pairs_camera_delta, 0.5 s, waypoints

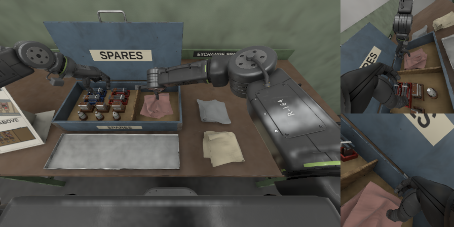R -64 -101 668, 0 57 82, 0 -82 57, 41, tips 13 13 105, 20 66 106, 5 66 105, -8 33 55, -18 33 50. L -279 -98 515, 0 57 82, -77 52 -36, 40, tips 13 -13 104, 20 -66 105, 5 -66 105, -8 -34 55, -18 -33 50. Base. Head 0 55. Camera 547, 0 -57 -82

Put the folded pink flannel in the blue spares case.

R: position x=+10 y=-23 z=-69 rotation rx=+0.1 ry=-3.8 rz=-5.0 grip=-1 thumb thumb_x=+0 thumb_y=+0 thumb_z=+0 index index_x=+1 index_y=-1 index_z=+0 middle middle_x=+0 middle_y=+1 middle_z=+0 ring ring_x=+0 ring_y=+1 ring_z=+0 little little_x=+1 little_y=+0 little_z=-1 | L: position x=+0 y=+0 z=+0 grip=+1 thumb thumb_x=+0 thumb_y=+1 thumb_z=+0 index index_x=+0 index_y=+0 index_z=+0 middle middle_x=+0 middle_y=+0 middle_z=+0 ring ring_x=+0 ring_y=+0 ring_z=-1 little little_x=+0 little_y=+0 little_z=+0 | base forward=+0 left=+0 turn_left=+0.0
